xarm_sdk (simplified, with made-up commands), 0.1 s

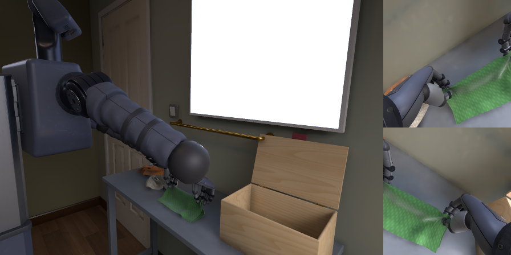R 464 -299 63, -1 14 -99, 99 -14 -3, 0, tips 15 41 123, 21 57 125, 5 56 124, -12 50 121, -27 54 109. L 490 -111 64, -5 -13 -99, -99 14 3, 1, tips 16 -41 122, 21 -56 125, 4 -58 124, -12 -51 121, -28 -55 109. Camera -224 -815 506, 77 62 -15, 63 -77 1
right.set_servo_cartesian([463.8, -298.9, 63.0, -178.1, -7.7, 81.6])
right.set_gripper_position(0)
right.move_thumb(15.5, 41.5, 122.9)
right.move_index(20.6, 56.8, 125.0)
right.move_middle(4.6, 55.5, 124.3)
right.move_ring(-12.0, 50.0, 121.2)
right.move_little(-27.4, 53.7, 109.3)
left.set_servo_cartesian([489.6, -111.3, 63.7, 178.1, -8.1, -97.8])
left.set_gripper_position(11)
left.move_thumb(15.9, -40.8, 122.4)
left.move_index(20.9, -56.0, 125.0)
left.move_middle(3.6, -58.0, 124.4)
left.move_ring(-12.0, -51.5, 121.3)
left.move_little(-27.6, -54.9, 109.3)

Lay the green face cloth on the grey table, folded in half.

right.set_servo_cartesian([477.7, -301.0, 53.8, -179.9, -8.0, 81.9])
right.move_thumb(16.7, 50.8, 119.6)
right.move_index(20.2, 49.2, 122.3)
right.move_middle(4.7, 53.3, 123.3)
right.move_ring(-12.0, 49.9, 121.3)
right.move_little(-27.2, 54.5, 109.3)
left.set_servo_cartesian([504.1, -112.5, 54.5, 179.9, -7.9, -98.1])
left.set_gripper_position(4)
left.move_thumb(16.8, -48.5, 119.6)
left.move_index(20.2, -49.0, 122.5)
left.move_middle(3.7, -56.1, 123.6)
left.move_ring(-12.0, -52.1, 121.3)
left.move_little(-27.5, -55.6, 109.3)
